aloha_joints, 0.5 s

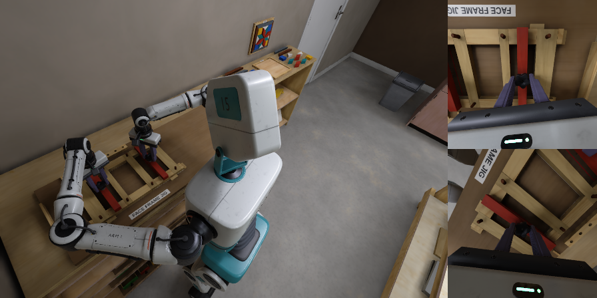R joints 104 10 -106 75 -73 81 133, 508 -23 84, 0 0 -100, 95 31 0, 40. L joints 91 34 -87 76 90 -94 -140, 553 214 84, 0 0 -100, 4 100 0, 38. Torso joints 369. Base. Camera -98 390 984, 30 -58 -76, -82 -56 11
[1.593, 0.595, -1.512, 1.324, 1.573, -1.646, -2.451, 0.30, 1.822, 0.173, -1.857, 1.308, -1.266, 1.407, 2.328, 0.31, 0.369, 0.000, 0.000, 0.000]

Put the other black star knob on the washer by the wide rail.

[1.589, 0.598, -1.516, 1.327, 1.571, -1.637, -2.881, 0.38, 1.853, 0.158, -1.917, 1.306, -1.218, 1.368, 2.838, 0.43, 0.370, 0.000, 0.000, 0.000]
